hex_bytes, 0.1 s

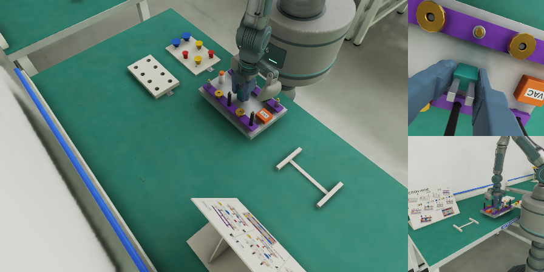R 115 757 649, -1 100 0, 63 1 -78, 29. Base. Camera 1652, -3 84 54, 100 3 0

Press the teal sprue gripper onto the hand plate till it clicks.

7FE8048058008008008CA800800800
